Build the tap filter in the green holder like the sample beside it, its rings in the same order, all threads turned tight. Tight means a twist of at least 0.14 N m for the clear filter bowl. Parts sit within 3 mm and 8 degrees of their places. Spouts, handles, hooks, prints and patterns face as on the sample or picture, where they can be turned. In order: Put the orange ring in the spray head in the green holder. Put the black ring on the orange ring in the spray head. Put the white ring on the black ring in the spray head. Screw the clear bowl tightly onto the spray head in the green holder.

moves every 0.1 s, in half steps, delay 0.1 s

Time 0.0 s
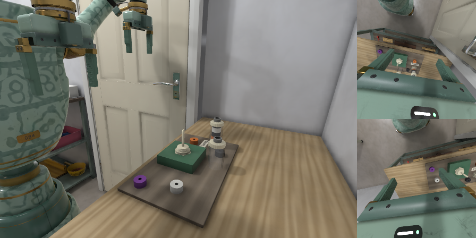C518 R447518344499600500546501589110e401457289 L469498433501600500546499589110e426436491

hold
B502500497
B506499490
B512498480
L502500496 B518497471
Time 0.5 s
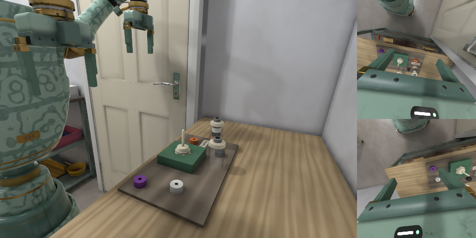C518 R448517341500600499548501588110e400457286 L472498429501600500548500588110e431436488

B522497463
R500500498 B524496460
B525496459
B524496461
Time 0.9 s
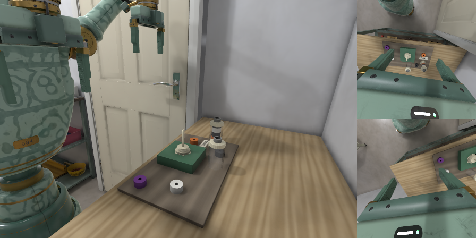C518 R449518325499600500558501582110e396457276 L483498410501600500558500582110e449436473

B520497466
B516497473
B510498483
B504500493
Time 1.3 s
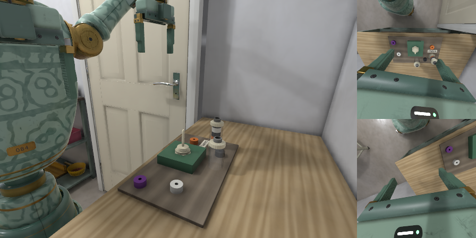C518 R449518313499600500564500577110e392457269 L490498395501600500564499577110e460436461

hold
R499498504
hold
hold
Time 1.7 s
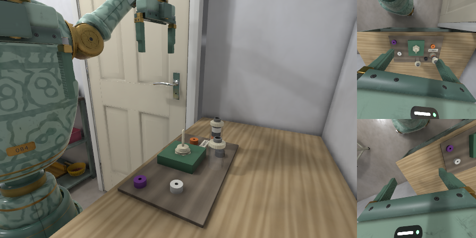C518 R449518313499600500564501577110e392457269 L490498395501600500564500577110e461436461

hold
hold
L503502503500500500460
L522512513500496500460
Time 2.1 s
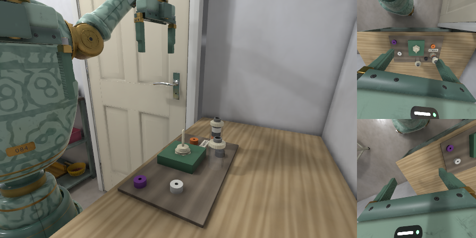C518 R449518313499600500564501577110e392457269 L490498395501600500564500576109e461436461

L544526526500492500460
L561548539500490500478
L569568545500490500500
L568582543500490500500
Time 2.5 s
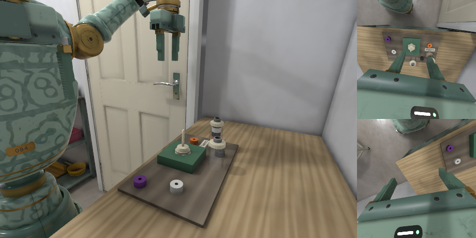C518 R449518313499600500564500577110e392457269 L501507402500600500559500580056e466443465

L563590540500490498500e540570521
L556596536501490498500e538572520
L551600533501490498500e534570514
L546604528501490498500e531570511
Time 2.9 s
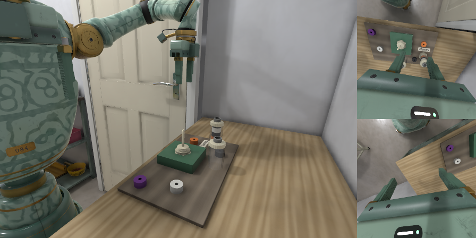C518 R449518313499600500564500577110e392457269 L513527409500600500554500584056e474458468

L539608525500490498500e529576509
L532610521500490500500e527580508
L527610516500490500500e524582504
L517602510501492498500e517584504
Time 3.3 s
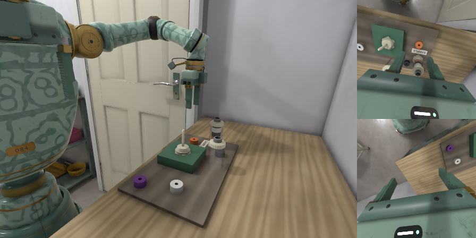C518 R449518313499600500564500577110e392456269 L520550414499600500548501588056e480474470

L512590505501492498500e515570501
L509580502500494498500e517530487
L506578501e523496476
L503566497
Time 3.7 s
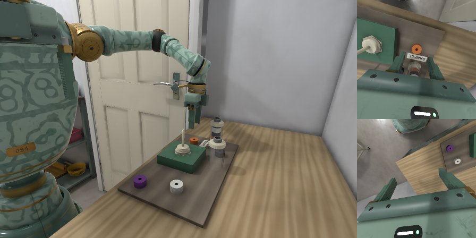C518 R449518313499600500564501577110e392457269 L522568415499600500544500590056e483482467

L501542498
L500520498
L500506498
L500502500
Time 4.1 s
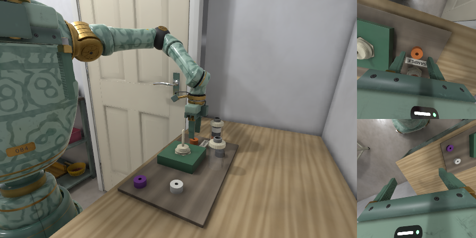C518 R449518313499600500564501577110e392457269 L522574415500600500544500590056e486480464

hold
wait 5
L498498499
hold
hold
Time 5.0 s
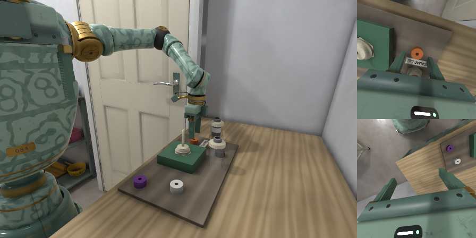C518 R449518313499600500564501577110e392457269 L522574414500600500544500590056e486480464

L500518502
L500536502500500498488
L500540502
L500528500
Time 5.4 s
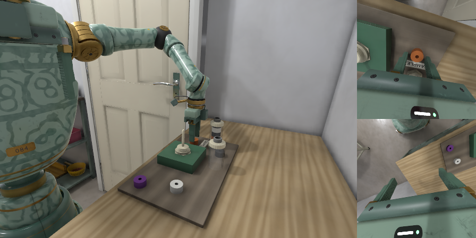C518 R449518313499600500564501577110e392457269 L522580415501600500544500590044e488480461

L498516500
L498508500500500500479
hold
L500502500
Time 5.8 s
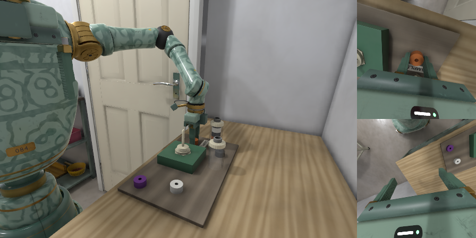C518 R449518313499600500564501577110e392457269 L522582415501600500544500590033e489480460

L500500500
L500496500500502500500
L500470500500512500500
L495442497500524500500
L490416486500530500500e470502538
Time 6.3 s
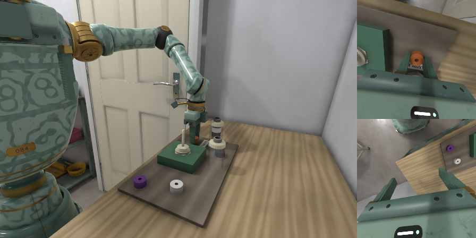C518 R449518313499600500564501577110e392457269 L522576414501600500551500586033e487481463

L485404473500532502500e481498523
L481402455502534501500
L475412442502532501500
L468424428500532500500
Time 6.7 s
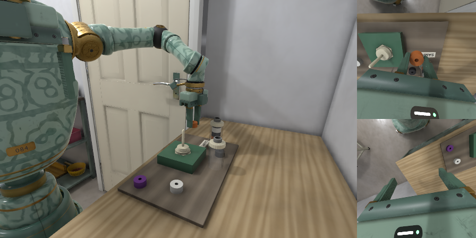C518 R449518313499600500564501577110e392457269 L519557406501600500570499572033e485475464

L465436418498532500500
L462454413500532502500
L464472414500530502500
L471500433498520500500
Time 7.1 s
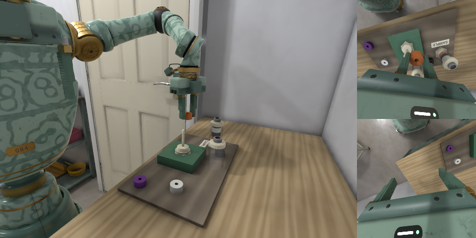C518 R449518313499600500564501577110e392457269 L512547389501600501584499554033e490462450

L482520459
L492522485
L499516496
L500508500
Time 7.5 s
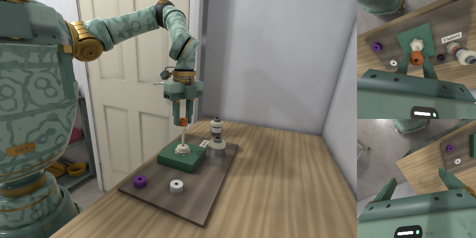C518 R449518313499600500564501577110e392457269 L510551384501600500586500551033e492461445

L500504500
hold
hold
hold
L502508501
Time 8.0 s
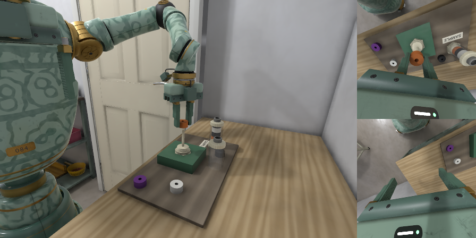C518 R449518313499600500564501577110e392457269 L510551383501600500586500551033e492462444

L507520502e506516501
L507530502
L502536501
L500550500
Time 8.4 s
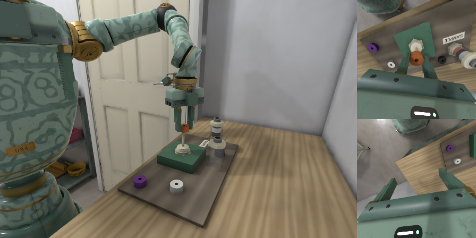C518 R449518313499600500564501577110e392457269 L511557384501600500586500551033e494465443

L498562500
L498558500
L500542500500500500511
L500522500
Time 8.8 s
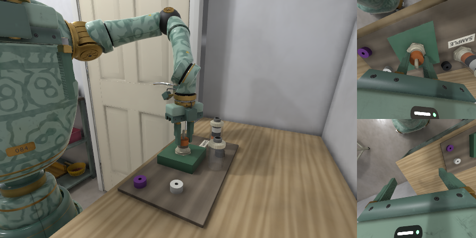C518 R449518313499600500564501577110e392457269 L511569384500600500586500551044e497469439

hold
hold
hold
hold
L498470500500504500512
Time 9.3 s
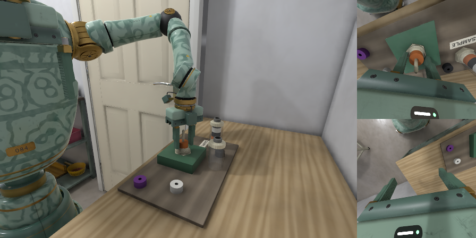C518 R449518313499600500564501577110e392457269 L511570384500600500586500551044e497470438

L498440500500508500500
L498418500498510500500e480476536
L503418503500510500500
L520436505500510500500
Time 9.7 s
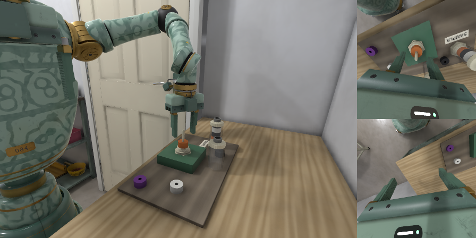C518 R449518313499600500564500577110e392457269 L511555384501600499589500546056e493465445

L544460510500508500500
L572488515500508500500
L593512518500510500500
L598534521500510500500
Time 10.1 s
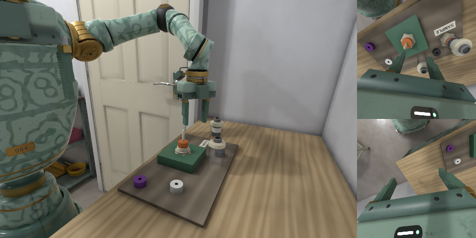C518 R449518313499600500564501577110e392457269 L525551387500600499592500540056e494466445

L594550520500510500500
L580568517500508498500
L563582513500508498500
L541580508
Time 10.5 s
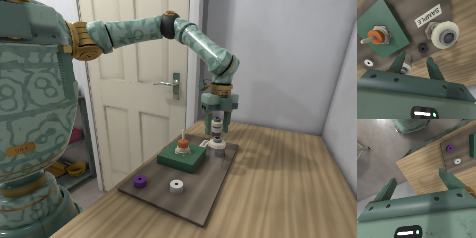C518 R449518313499600500564501577110e392457269 L541564391499600500594501534056e498474437

L519568503e513530468
L506544501499500496500e507512478
L500522500
L498510500
